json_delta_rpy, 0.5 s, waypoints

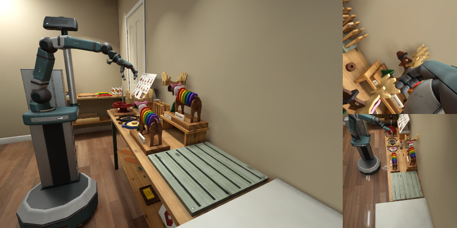R 265 564 1189, 34 11 -94, -4 99 10, 55, tips 15 12 125, 23 82 125, 6 82 125. Base. Camera 1453 331 1254, -87 41 -26, 42 91 3

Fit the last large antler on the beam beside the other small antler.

{"done": true}
